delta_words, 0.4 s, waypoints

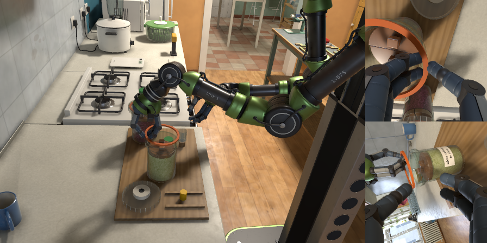R 72 579 1000, -66 38 -65, 27 92 27, 38, tips 0 -28 146, 12 27 147, -12 27 146. L -90 579 846, -5 100 3, -99 -4 -14, 3, tips 0 9 145, 12 -12 146, -12 -10 146. Base. Camera 774, 3 53 85, 100 -6 0

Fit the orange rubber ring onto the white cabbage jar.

R right 0 close 1t500500500i500500500m500500500 L right 1 down 11 tipnear 2 ccw 1 tipleft 2 close 3t500489495i500511496m500511495 B500500500
